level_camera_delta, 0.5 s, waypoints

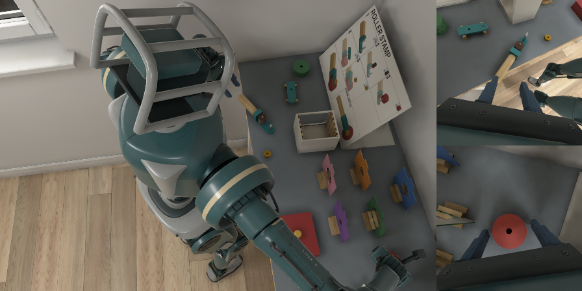R 446 1247 199, 33 91 24, 59 0 -81, 88. L -26 1173 814, 49 81 -31, -54 0 -84, 46. Base. Camera 1270, -6 89 44, 100 7 0

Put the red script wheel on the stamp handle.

R500500500500499500458 L500501501500500500501 B500500500
